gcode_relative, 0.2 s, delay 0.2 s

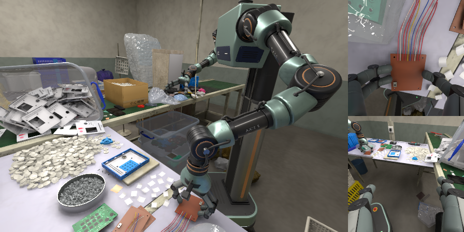R 348 -189 951, 51 72 -46, 84 -54 9, 126, tips 0 -75 146, 12 74 147, -12 74 147. L 321 545 745, 2 -1 -100, 85 -52 3, 56, tips 0 40 136, 12 -34 132, -12 -34 131. Camera 407 915 1194, -5 -93 -37, -100 3 5

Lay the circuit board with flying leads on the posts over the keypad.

T2 G91 G1 X0.9 Y0.1 Z6.2 A0.0 B0.0 C0.0 S41.0
